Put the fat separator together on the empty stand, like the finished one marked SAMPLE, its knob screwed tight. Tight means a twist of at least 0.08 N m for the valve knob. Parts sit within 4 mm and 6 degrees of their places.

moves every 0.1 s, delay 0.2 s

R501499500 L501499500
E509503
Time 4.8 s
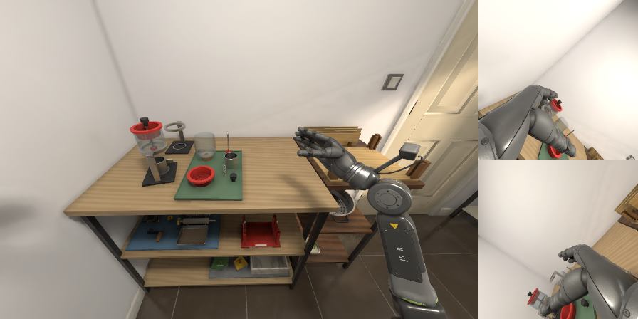C534 R542548350405483526528491596096t515488623i521606624m504606625r487607622l472604602e590619263 L389528304577499563563510423096t515512623i521394624m504394625r487393622l472396602e379607237 E501527

E533511
E566522
E600534
E626543
R501500499 E638547
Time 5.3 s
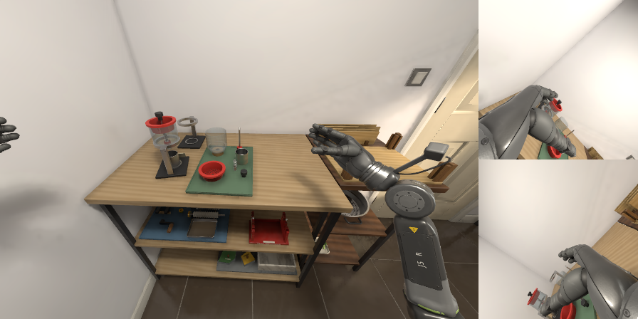C536 R555547345408483536538491592096t515488623i521606624m504606625r487607622l472604602e594618254 L398527316584499555555510417096t515512623i521394624m504394625r487393622l472396602e380607250 E507529

E635545
E617539
E585529
hold
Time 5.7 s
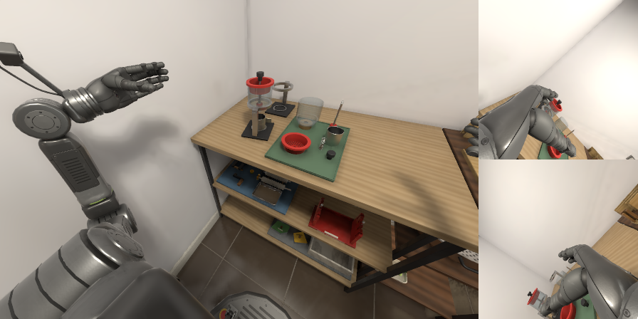C545 R607544301440483578580491559096t515488623i521606624m504606625r487607622l472604602e593615202 L457524357600499504504510401096t515512623i521394624m504394625r487393622l472396602e409603309 E538539

hold
hold
hold
hold
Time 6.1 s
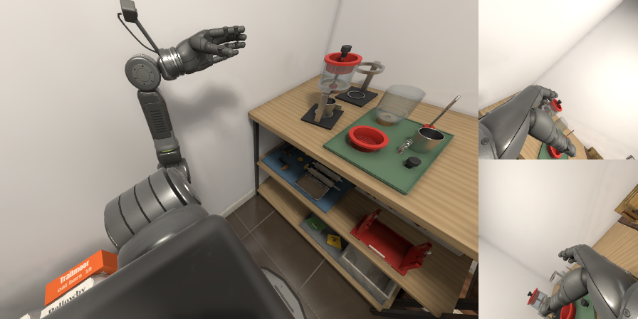C549 R623543268465483592594491534096t515488623i521606624m504606625r487607622l472604602e581613177 L495523364597499475475510404096t515512623i521394624m504394625r487393622l472396602e435602333 E555545

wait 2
L507509499497502502500
L514520499494504504500
L523534500491506506500
L529543500489507507500
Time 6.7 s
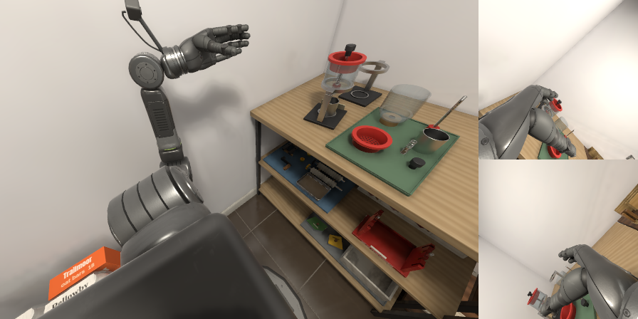C549 R623543267466483592594491533096t515488623i521606624m504606625r487607622l472604602e581613177 L497523364597500474474509404096t515512623i521394624m504394625r487393622l472396602e436602333 E555545

L531548498487508508500
L530549495486509508500
L527549491487509508500
L527550488487509508500
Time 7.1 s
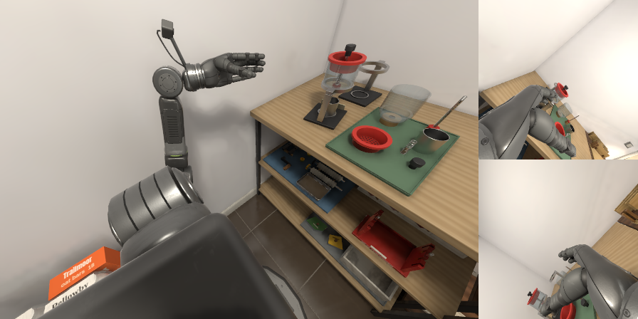C549 R623543267466483592594491533096t515488623i521606624m504606625r487607622l472604602e581613177 L507539364594504465465492407096t515512623i521394624m504394625r487393622l472396602e436608328 E555545

L525549485487508508500
L524549483486508507500
L522549480486508507500
L521549477486509507500
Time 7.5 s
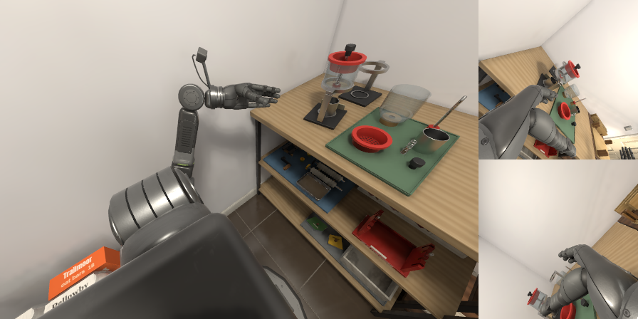C549 R623543267466483592594491533096t515488623i521606624m504606625r487607622l472604602e581613177 L517559359588505453456472415096t515512623i521394624m504394625r487393622l472396602e436613321 E555545

L519548474487509507500
L518547471487509506500e502512478
L516545468486509506500e502512477
L515544465486509506500e501511477
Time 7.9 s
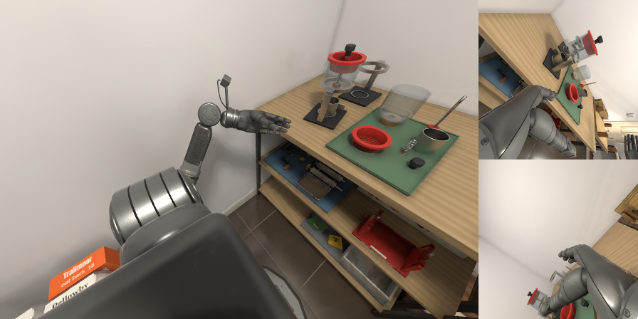C549 R623543267466483592594491533096t515488623i521606624m504606625r487607622l472604602e581613177 L525578350581503442450452428096t515512623i521394624m504394625r487393622l472396602e436618314 E555545

L513542462486509506500e499509477
L512540461487508506500
L510538458486508505500
L509537456486509505500
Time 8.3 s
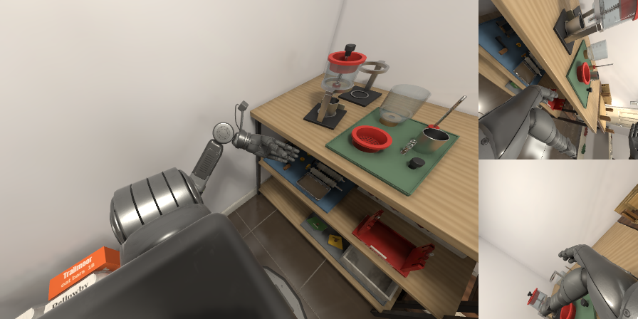C549 R623543267466483592594491533096t515488623i521606624m504606625r487607622l472604602e581613177 L530596337574497433447436445096t515512623i521394624m504394625r487393622l472396602e436622304 E555545

L507534453486509505500
L506532452486509505500
L505529450486509504500
L504527448485509504500e500504470
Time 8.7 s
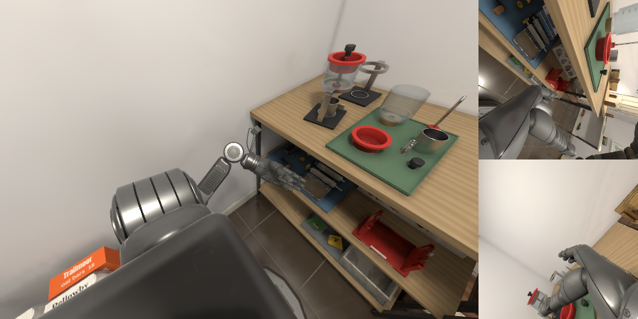C549 R623543267466483592594491533096t515488623i521606624m504606625r487607622l472604602e581613177 L534610320566488426446424464096t515512623i521394624m504394625r487393622l472396602e435625294 E555545

L503523446485509504500
L502520446485508503500
L501516445486508503500e491498479
L499513447486508502500e487495486
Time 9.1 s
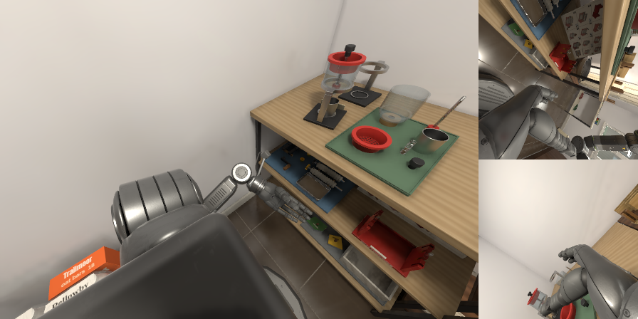C549 R623543267466483592594491533096t515488623i521606624m504606625r487607622l472604602e581613177 L535621299558476422448416487096t515512623i521394624m504394625r487393622l472396602e435627283 E555545

L499509453488508502500
L499506462490506502500e491495492
L499504473493504501500e492496499
L499503483496503501500e492496504
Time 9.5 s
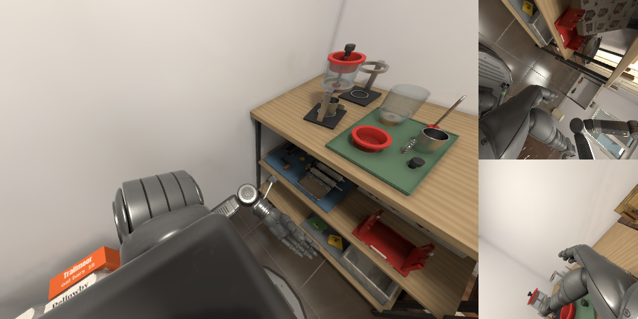C549 R623543267466483592594491533096t515488623i521606624m504606625r487607622l472604602e581613177 L534625279550463422450414508096t515512623i521394624m504394625r487393622l472396602e431625276 E555545

L499502493498501501500e496498504
L500500498
hold
hold
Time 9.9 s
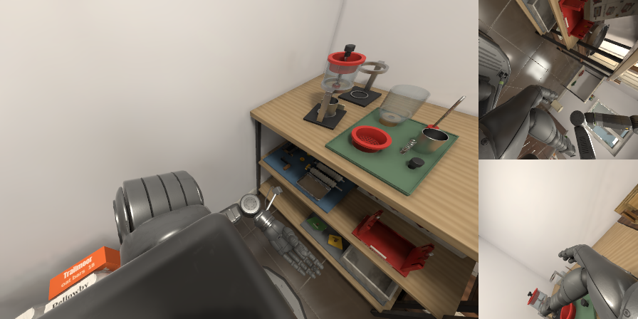C549 R623543267466483592594491533096t515488623i521606624m504606625r487607622l472604602e581613177 L534627271548458423452414517096t515512623i521394624m504394625r487393622l472396602e428624276 E555545

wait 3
L500499501
hold
hold
R500497501 L500498501
R499492500e503489491 L500493501500500499500e496493509
R499485500e504478484 L500486500e494485514
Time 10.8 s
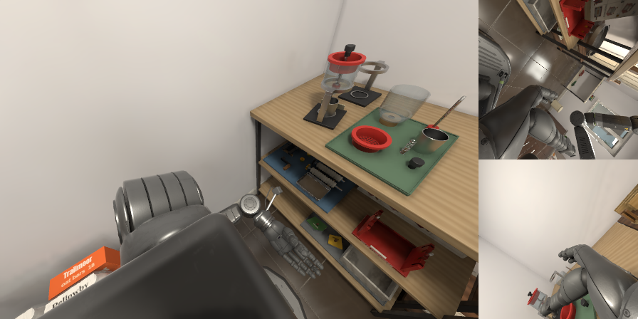C549 R623543267466483592594491533096t515488623i521606624m504606625r487607622l472604602e581613177 L534627271548458423452414516096t515512623i521394624m504394625r487393622l472396602e428624276 E555545

R499478499e503469482 L500479500e493477516
R499473500e503465485 L500474500e494474515
R499469500500500499500e504463487 L500470500e494473515
R500472501e502466489 L500472500e495474512
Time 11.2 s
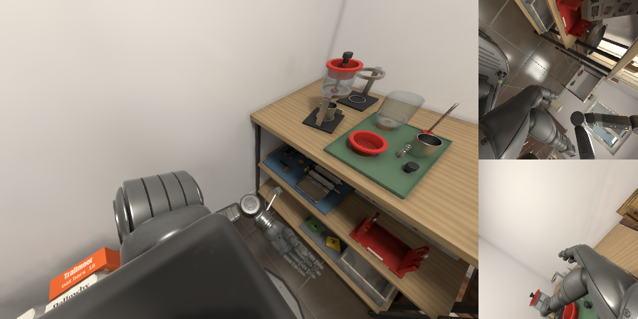C549 R624542268466483592594491533096t515488623i521606624m504606625r487607622l472604602e584609174 L535626272548458423451414516096t515512623i521394624m504394625r487393622l472396602e428622281 E555545

R501476501500500500500e500469491 L500475501e497475508
R501479501e498471492 L500478501e498476506
R500477500e499471493 L500477501e498475506
R500478501e499471493 L500477500e497475507
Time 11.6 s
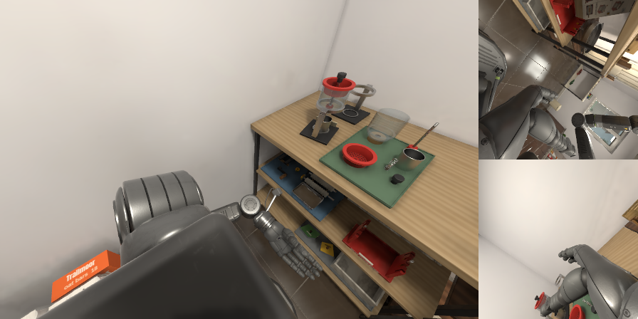C548 R628541271466483592594490533096t515488623i521606624m504606625r487607622l472604602e589607173 L540626275548458423451414517096t515512623i521394624m504394625r487393622l472396602e430624289 E555545

R501477501e500471494 L499477500e498475507
R501478501e500472494 L500477501e498475506
R501478501e500472494 L500478501e499476505
R501479501e500472494 L500478500e499476506
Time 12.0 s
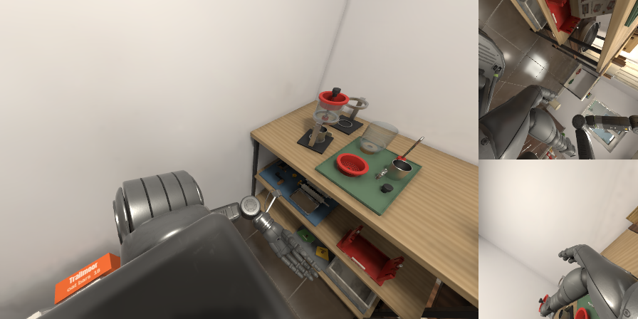C547 R631542273466483592594491533096t515488623i521606624m504606625r487607622l472604602e592606172 L543627277547458423451414517096t515512623i521394624m504394625r487393622l472396602e432624293 E555545

R501479501e500473494 L500479500e498476506
R501478501e501472494 L500478501e498475507
R500479501e501472493 L500479501e498475508
R500482501e500473492 L500482500e499475507
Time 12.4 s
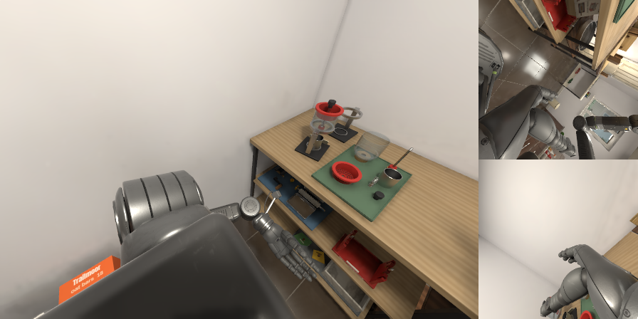C546 R633543274466483592594491533096t515488623i521606624m504606625r487607622l472604602e594604171 L545627278547458423451414517096t515512623i521394624m504394625r487393622l472396602e433623297 E555545

R500488501500500501500e499478492 L500488500500500501500e499479507
Re500486494 Le499487506
hold
L500499501
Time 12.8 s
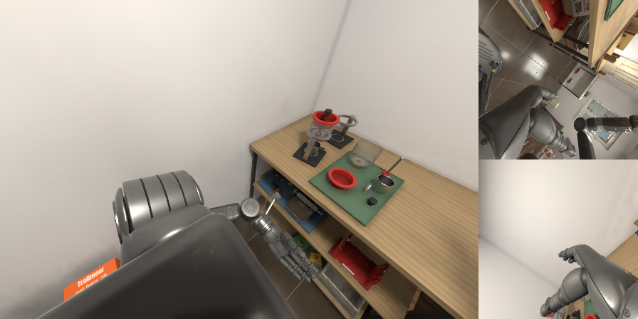C546 R634545275466482592594491533096t515488623i521606624m504606625r487607622l472604602e595603169 L546629279548458423452414517096t515512623i521394624m504394625r487393622l472396602e434623300 E555545

R500498500
hold
hold
B501500503
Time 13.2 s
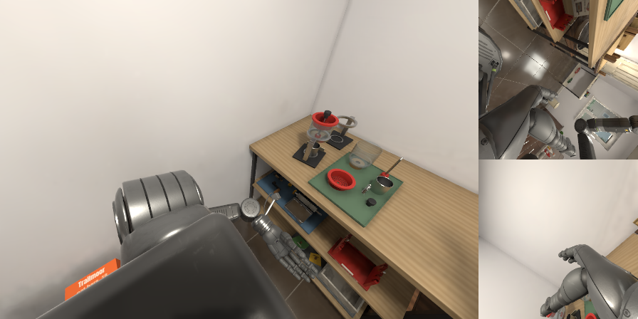C546 R634546275466482592594491533096t515488623i521606624m504606625r487607622l472604602e595602168 L546630279548458423452414517096t515512623i521394624m504394625r487393622l472396602e434622301 E555545

B505501510
B509502520
B514503530
B519504540
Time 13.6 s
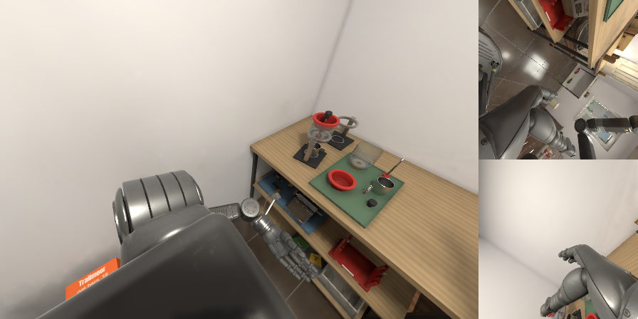C546 R634545275466482592594491533096t515488623i521606624m504606625r487607622l472604602e596602169 L546630279548459423452414517096t515512623i521394624m504394625r487393622l472396602e434622302 E555545

B523505549
B526506557
B530508564
B533509571
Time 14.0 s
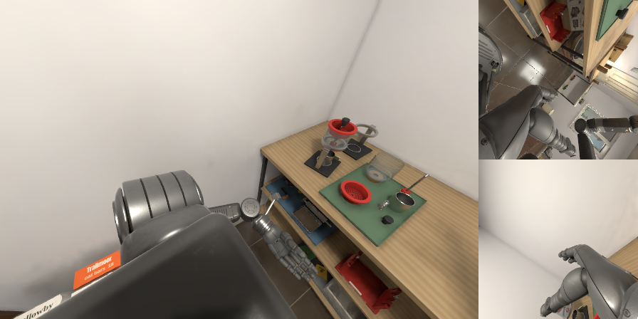C546 R635545275466482592594491533096t515488623i521606624m504606625r487607622l472604602e597602171 L546629279548459423452414517096t515512623i521394624m504394625r487393622l472396602e434622302 E555545

B535509576
B536509580
B537510581
B538510583
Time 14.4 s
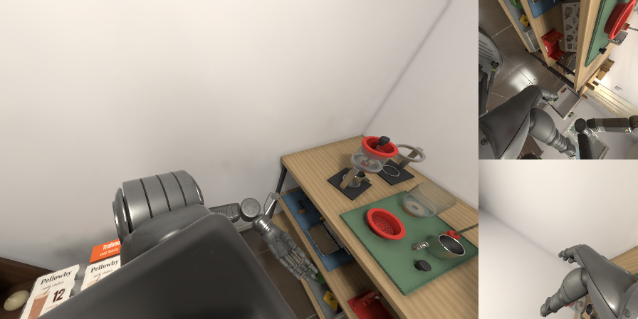C546 R634545275466482592594491533096t515488623i521606624m504606625r487607622l472604602e595602168 L546629279548459423452414517096t515512623i521394624m504394625r487393622l472396602e434622302 E555545

B538510584
B537510583
B536510579
B535509575
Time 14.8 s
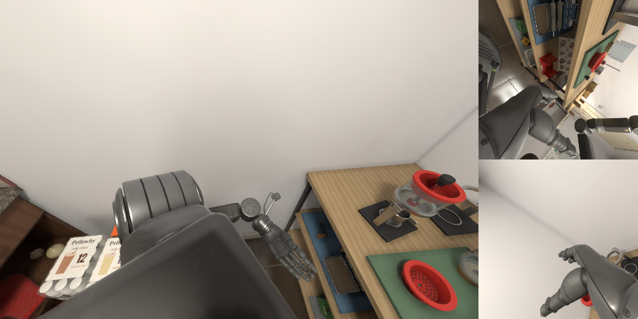C546 R634545275466482592594491533096t515488623i521606624m504606625r487607622l472604602e598602173 L546630279548459423452414517096t515512623i521394624m504394625r487393622l472396602e433622301 E555545

B532508570
R499499500 B529507564
B526507556
B522505548
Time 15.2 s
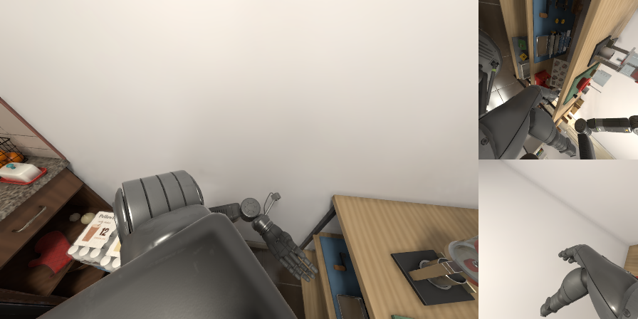C546 R634546275466482592594491533096t515488623i521606624m504606625r487607622l472604602e594602168 L545630279548459423452414517096t515512623i521394624m504394625r487393622l472396602e433622301 E555545

B517504538
B513503530
B509502519
B505501509
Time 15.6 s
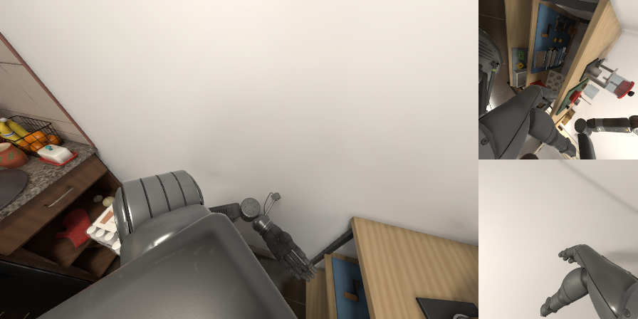C546 R634546275466482592594492533096t515488623i521606624m504606625r487607622l472604602e596602169 L545630279548458423452414517096t515512623i521394624m504394625r487393622l472396602e433622300 E555545

hold
hold
hold
hold
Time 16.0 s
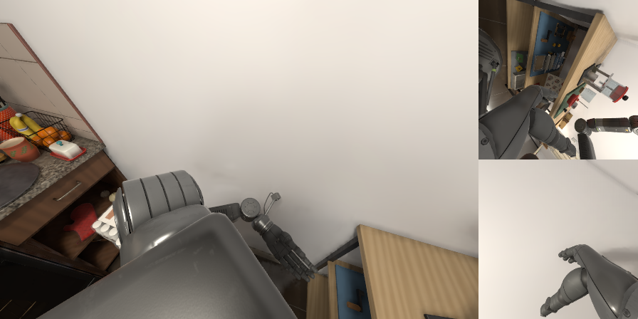C546 R634546275466482592594491533096t515488623i521606624m504606625r487607622l472604602e594602167 L545630279548458423452414517096t515512623i521394624m504394625r487393622l472396602e433622301 E555545

hold
hold
E491499
E473499
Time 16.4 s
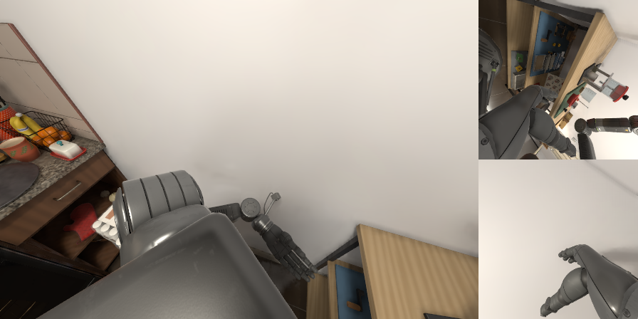C546 R634545275466482592594491533096t515488623i521606624m504606625r487607622l472604602e595602168 L546629279548458423452414517096t515512623i521394624m504394625r487393622l472396602e434622301 E555545

E447498
E418497
E391496
E367495
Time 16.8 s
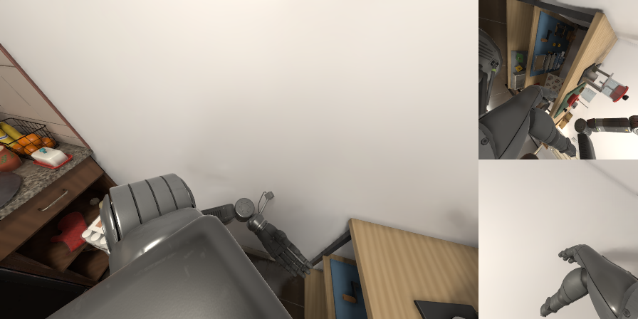C546 R630546287458482589591491541096t515488623i521606624m504606625r487607622l472604602e600602177 L541630283554458427451414512096t515512623i521394624m504394625r487393622l472396602e428622295 E550545

E347494
E333494
E325493
E324493
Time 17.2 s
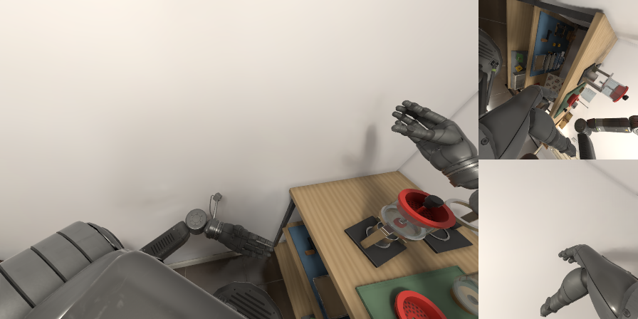C545 R586546344420482557559491580096t515488623i521606624m504606625r487607622l472604602e614602233 L510630297583458463451414487096t515512623i521394624m504394625r487393622l472396602e405623253 E521544

E328493
E338494
E354495
E374496
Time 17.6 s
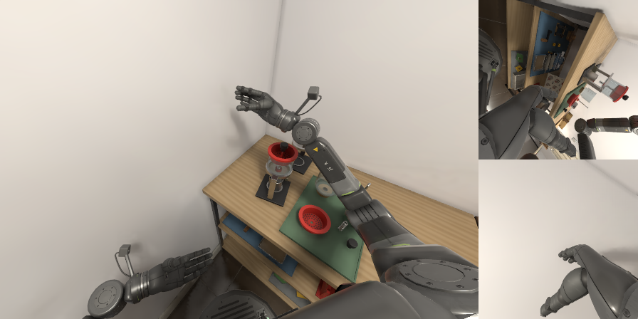C543 R486547374402482488489491599096t515488623i521606624m504606625r487607622l472604602e581603311 L462630288586458529473414457096t515512623i521394624m504394625r487393622l472396602e415623184 E478542

E400496
E430497
E460498
hold
